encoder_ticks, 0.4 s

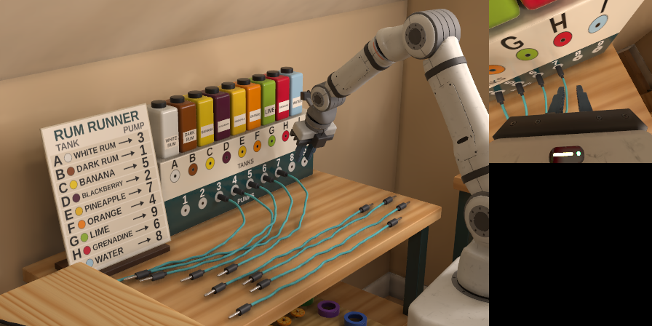R joints 18 28 101 -8 23 14, 665 -209 121, 44 -20 -87, -42 -91 0, 23. Torso joints 389. Base. Camera -349 1429 799, 56 -76 -34, -80 -59 -1
2252,2361,3194,1953,2311,2204,23,389,0,0,2048

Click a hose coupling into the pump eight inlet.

2215,2296,3312,1599,2392,2868,23,389,0,0,2048
